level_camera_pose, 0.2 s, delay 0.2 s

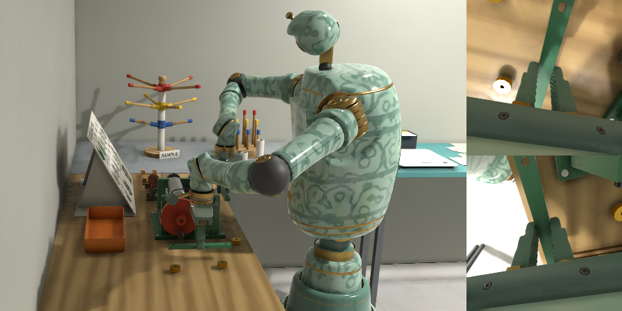R -3 634 2037, 0 100 0, -98 0 -18, 17. L -59 659 1618, -1 100 0, -18 -1 98, 17. Base. Camera 708, 1 25 97, 100 -5 0
R499658759500600500402500482017 L485665655499600500482499598017 B500500500

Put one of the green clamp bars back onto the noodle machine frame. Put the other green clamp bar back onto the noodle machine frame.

R496637758500600500400500497008 L483649660499600500482499598007
